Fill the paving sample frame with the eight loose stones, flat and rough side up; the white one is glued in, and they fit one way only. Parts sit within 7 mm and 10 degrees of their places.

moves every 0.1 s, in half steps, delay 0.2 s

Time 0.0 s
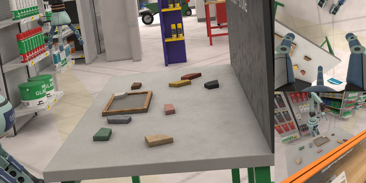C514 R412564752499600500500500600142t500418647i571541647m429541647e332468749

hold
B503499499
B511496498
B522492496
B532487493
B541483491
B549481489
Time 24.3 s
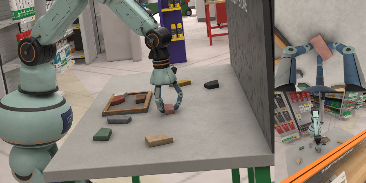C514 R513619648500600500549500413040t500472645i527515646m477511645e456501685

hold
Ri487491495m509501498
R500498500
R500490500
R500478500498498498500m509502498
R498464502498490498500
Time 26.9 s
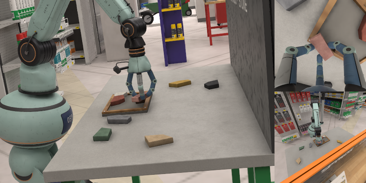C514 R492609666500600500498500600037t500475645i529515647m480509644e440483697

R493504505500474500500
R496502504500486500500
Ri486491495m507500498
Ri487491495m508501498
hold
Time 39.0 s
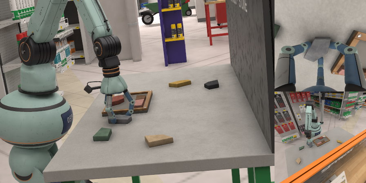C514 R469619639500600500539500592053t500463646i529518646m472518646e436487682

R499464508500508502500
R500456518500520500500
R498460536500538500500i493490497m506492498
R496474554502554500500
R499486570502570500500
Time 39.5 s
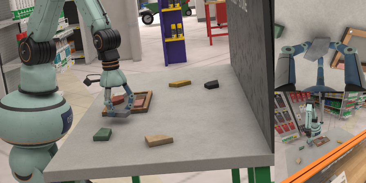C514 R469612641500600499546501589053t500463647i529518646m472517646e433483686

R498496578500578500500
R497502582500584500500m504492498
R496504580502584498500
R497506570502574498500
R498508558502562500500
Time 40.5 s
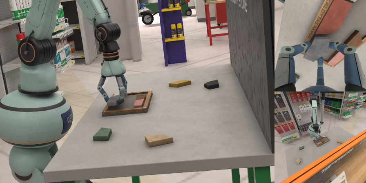C514 R468610674499600499600501492053t500463647i529517646m472516646e428476703

R503502494502500498500
R505504492m503492498
R502506496
R500508500
R500512500
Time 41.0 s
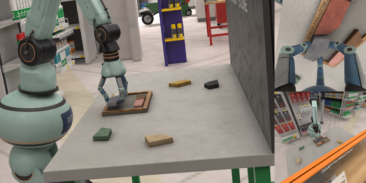C514 R468611674500600500599500490053t500462647i529516646m472516646e428476702

R500516500
R500514500
R500510500
R494504499500498500500
R488502499500496500500
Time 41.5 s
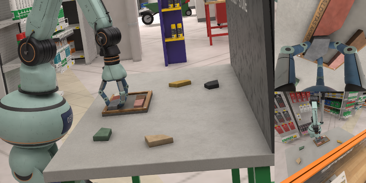C514 R468615674500600500599500490053t500462647i529516646m472516646e431478700

R490502497
R494504497t500509498i495494498m503495499
R498504500t500503500i499498500m501498500
Rt500499500i501500500m499500500
Rt500496500i503501500m497501500
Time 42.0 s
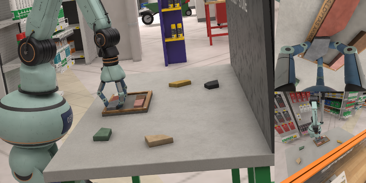C514 R467615674500600501600500492053t500463646i529517646m472516646e431478700

Rt500494500i505501500m495502500
Rt500493501i507503500m492503500
Rt500493501m494503500
Rt500492501i503502500
hold
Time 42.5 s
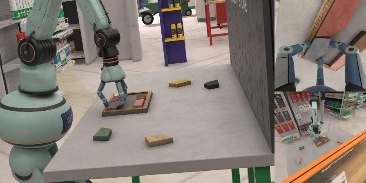C514 R467615673500600500600500492062t500460646i534519646m467519646e431478700

Rt500493501
hold
hold
R498498502
R498492502
R498486500t500502500
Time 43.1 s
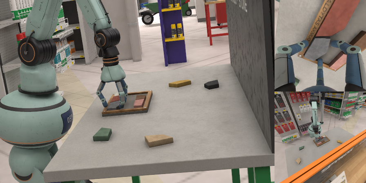C514 R467615673500600500600500492071t500454647i537521646m463521646e431478700

R498480500t500505499i495497500m505497500
R502482498500494500500t500512499i490494500m510494500
R507486495500484500500t500512500i490494500m510494500
R513494491500470500500t500512500i490494500m510494500
R517498490498458500500t500512500i490494500m510494500
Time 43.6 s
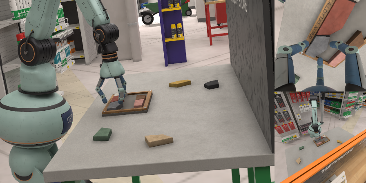C514 R467611673500600501600500495058t500460646i531518646m469517647e428476702

R522500486498446500500t500512500i490494500m510494500
R524500484500440500500t500512500i490494500m511494500
R522500486500444500500t500512500i489494500m511494500
R517500488500452500500t500512500i495498500m505498500
R513500491500466500500t500505500i495498500m505497500
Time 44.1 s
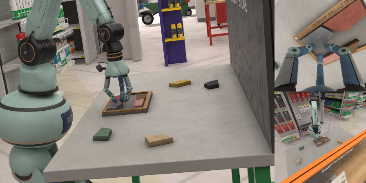C514 R472610670500600500591500541024t500478647i517509647m483509647e430477700

R509500495498480500500t500505500i495497500m505498500
Rt500502499i497498499m503498499
R500500500500498500500t500506497i494496496m507496496
Rt500501500i498499499m503498499
Rt500504499i494497498m506497498
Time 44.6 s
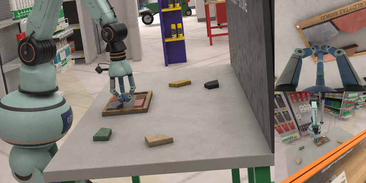C514 R475610668500600500580500560007t500488647i510506647m490506647e432478699

Rt500506497i491495495m509495495
Rt500501501i501501501m499501501
Rt500501500i498499499m502499499
Rt500498501i502502501m498501501
R500506500t500500501i501501501m499501501
R500514500
R500522500
R500526500
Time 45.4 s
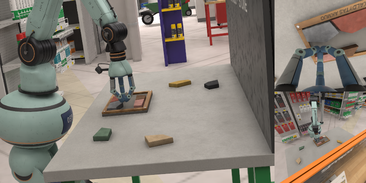C514 R475611668500600500580500561002t500490646i508504646m492504646e432479699

R502522500
R500516500
R496508502
R492502503
R489500505
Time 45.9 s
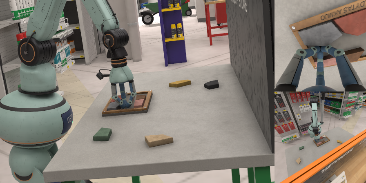C514 R475617668500600500580500560003t500491647i509505647m492505647e436481697

R490500503
Ri502498501
Rt500499500i503498501
R498496502i504497501
R500490500
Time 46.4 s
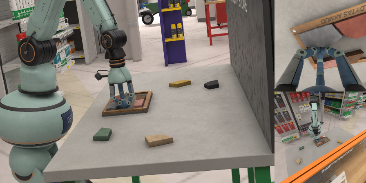C514 R473617669500600500580500560002t500491647i506507646m491505647e435481697

R502484500t500499500i504497501
R500478500i504498501
R494476501i501500500
R485476505t500495500i504504500m495503500
R475480509t500483500i513510500m485509500
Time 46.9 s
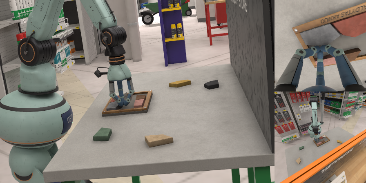C514 R473613669500600500580500560003t500490647i510503647m492505647e433479698

R467482513t500475500i523516500m475514500
R468488513t500473500i524515500m475514500
R475494509
R485498505
hold
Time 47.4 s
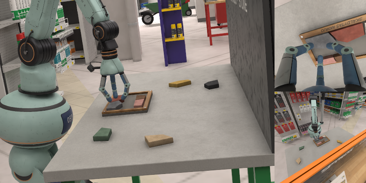C514 R466608671500600500580500561050t500467647i528516647m472516647e425475703

Rt500499500
hold
R500500498t500499500
R499500488500496500500
R499500474500492500500t500499500i501501500m499501500
R495502451500486500500t500499500
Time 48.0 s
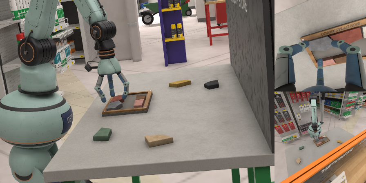C514 R464608672500600500580500561069t500457647i537521647m463521647e424474703

R494502427500480500500
R492502407498476500500
R491502392498472500500
R492500389498468502500
R490500386498468502500
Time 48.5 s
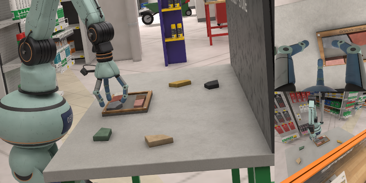C514 R463608656501600500569499572071t500456647i538522647m462522647e427477696

R490502386498470500500
R490502388498470500500
R490504388498468500500
R492506389498468500500
R492508401498474500500
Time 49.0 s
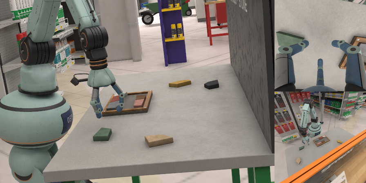C514 R460608625500600501545499589071t500456647i538522647m462522647e429485679

R493510417498478502500
R496508443498484500500
R497504468498490500500
R497502486
hold
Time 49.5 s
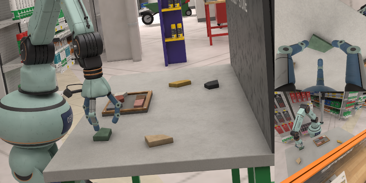C514 R458611600500600501523499597071t500456647i538522647m462522647e430495663

hold
hold
R502504500
R504508500
R504516500
R504524500498498500500
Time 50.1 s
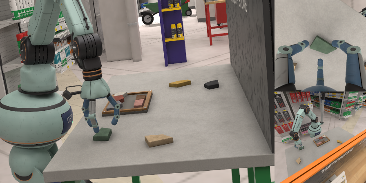C514 R457611598500600500521500598071t500456647i538522647m462522647e430496662

R504526500
R502524500t500501500i499499500m501499500
R500518500t500504499i495497499m505497499
R500512500t500504500i497498500m503498500
Rt500504499i495497499m505497499
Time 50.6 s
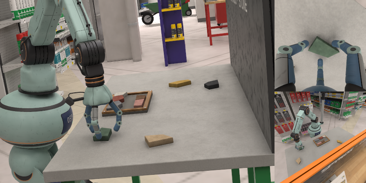C514 R458617598500600499520501598071t500456647i538522647m462522647e432499660

Rt500500501i500499500m501500500
Rt500505500i495497500m505497500
Rt500511500i490494500m510494500
R500502500t500512500
Rt500506500i499499500m504498500
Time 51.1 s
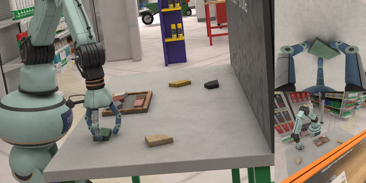C514 R458619598500600499520501598058t500462647i532518646m468519646e432499660

Rt500501499i496498498m504498498
Rt500505497i491495496m509496496
Rt500507496i487494495m512494495
Ri488495496m511495496
Rt500507498
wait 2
